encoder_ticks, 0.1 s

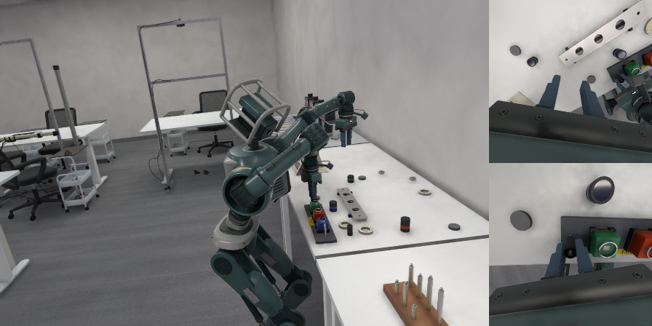R joints 126 -18 -105 101 -58 61 75, 235 148 67, 1 1 -100, 51 -86 0, 19. L joints 132 62 -100 104 -63 112 16, 378 310 262, -1 0 -100, -50 -87 0, 35. Torso joints 319. Base. Camera 439 -1316 747, -31 89 -32, 95 29 -11
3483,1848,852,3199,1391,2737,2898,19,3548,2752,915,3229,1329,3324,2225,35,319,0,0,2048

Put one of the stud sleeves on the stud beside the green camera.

3472,1838,831,3204,1375,2715,2908,0,3548,2752,915,3228,1329,3324,2225,35,319,0,0,2048
